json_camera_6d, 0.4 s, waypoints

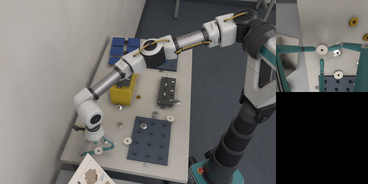R -188 279 1175, -2 67 74, 64 -56 53, 45, tips 0 -29 167, 25 14 167, -25 14 167. Base. Camera 1063, 2 -67 -74
{"arm": {"position": [-0.188, 0.279, 1.175], "rotation": [-0.772, -0.478, 0.418, 0.635, -0.563, 0.529], "gripper": 0.045, "thumb": [0.000, -0.029, 0.167], "index": [0.025, 0.014, 0.167], "middle": [-0.025, 0.014, 0.167]}, "base": [0.000, 0.000, 0.000]}

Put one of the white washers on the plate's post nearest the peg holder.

{"arm": {"position": [-0.186, 0.301, 1.198], "rotation": [-0.772, -0.479, 0.418, 0.635, -0.563, 0.529], "gripper": 0.045, "thumb": [0.000, -0.029, 0.167], "index": [0.025, 0.014, 0.168], "middle": [-0.025, 0.014, 0.168]}, "base": [0.000, 0.000, 0.000]}
